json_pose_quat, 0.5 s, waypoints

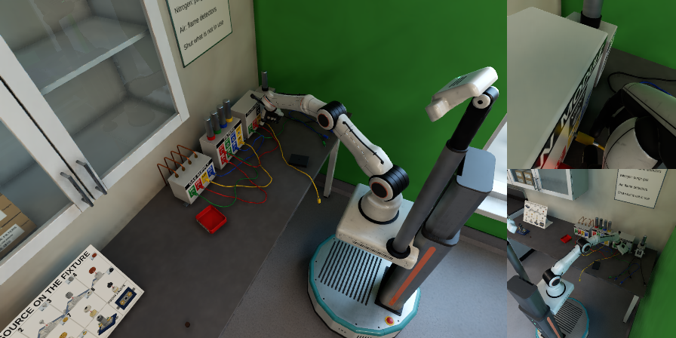R 838 -335 868, 34 20 -92, 0 -98 -21, 4, tips 24 49 154, 26 85 155, 9 64 89, -15 61 79, -31 60 72. Base. Camera 70 903 2049, 39 -55 -73, -86 -51 -7
{"arm": {"position": [0.838, -0.335, 0.868], "rotation": [0.104, -0.980, 0.016, -0.170], "gripper": 0.004, "thumb": [0.024, 0.049, 0.154], "index": [0.026, 0.085, 0.155], "middle": [0.009, 0.064, 0.089], "ring": [-0.015, 0.061, 0.079], "little": [-0.031, 0.060, 0.072]}, "base": [0.000, 0.000, 0.000]}

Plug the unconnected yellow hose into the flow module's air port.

{"arm": {"position": [0.827, -0.335, 0.866], "rotation": [0.104, -0.980, 0.016, -0.169], "gripper": 0.008, "thumb": [0.024, 0.046, 0.154], "index": [0.026, 0.087, 0.156], "middle": [0.009, 0.063, 0.097], "ring": [-0.015, 0.058, 0.086], "little": [-0.031, 0.057, 0.077]}}
